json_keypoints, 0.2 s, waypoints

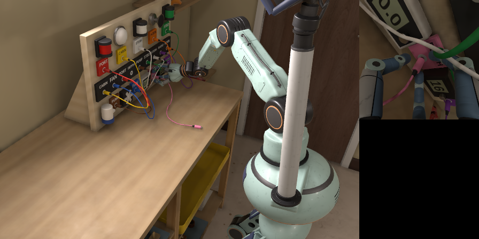R 660 -342 75, 91 4 -42, 24 -86 45, 36, tips 0 -25 146, 27 11 147, -21 12 147. Base. Camera -103 1043 877, 34 -76 -56, -90 -44 4
{"arm": {"points": [551.0, -346.5, 125.1, 653.0, -317.8, 62.0, 666.7, -366.4, 87.4], "thumb": [0.0, -25.1, 146.4], "index": [27.3, 11.4, 147.0], "middle": [-20.8, 12.1, 146.7]}, "base": [0.0, 0.0, 0.000]}

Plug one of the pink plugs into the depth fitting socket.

{"arm": {"points": [552.6, -347.0, 124.6, 655.4, -322.6, 63.3, 666.8, -362.6, 84.1], "thumb": [0.0, -21.1, 146.3], "index": [20.3, 11.4, 147.0], "middle": [-15.8, 9.1, 146.7]}, "base": [-0.2, -0.1, -0.001]}
